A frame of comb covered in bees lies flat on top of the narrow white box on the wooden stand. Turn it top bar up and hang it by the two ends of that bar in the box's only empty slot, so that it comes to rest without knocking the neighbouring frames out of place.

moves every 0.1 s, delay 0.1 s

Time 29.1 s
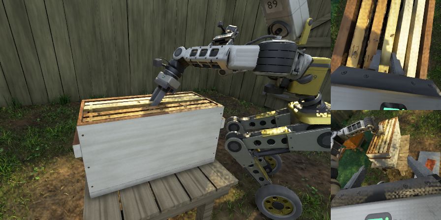C522 R567498487442549435433516573110e612533557 L482553393447583480462498592027e562504352

L501502501
L500501500
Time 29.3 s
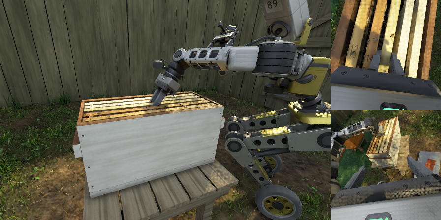C522 R567498487442549435433516573110e612533557 L482554393448583480462498592027e562504353

L500499500
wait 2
L500498500500500501509
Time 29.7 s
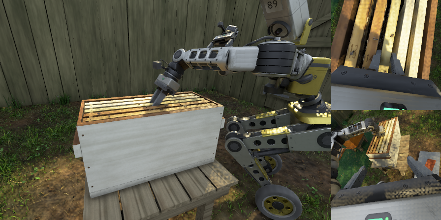C522 R567498487442549435433516573110e612533557 L482554393448583480462498593027e561504353

hold
L501496500500500501509
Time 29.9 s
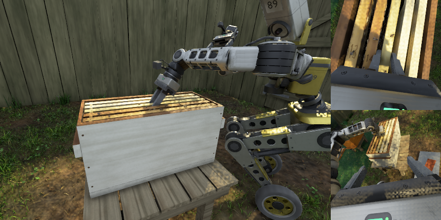C522 R567498487442549435433516573110e612533557 L482554393447583480462498592027e561504353

L501493500
L501487500
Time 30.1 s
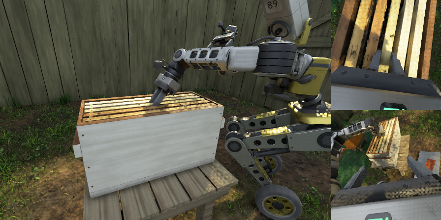C522 R567498487442549435433516573110e612533557 L482554393447582480462498592027e562504352

L500482500500500499500
L500477500
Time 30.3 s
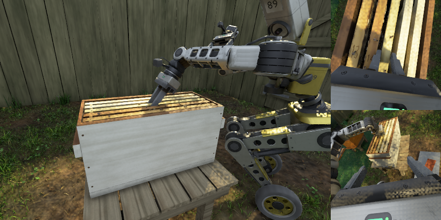C522 R567498487442549435433516573110e612533557 L482551393447582480462498592027e562504352

L500476501500500500529
L504473501
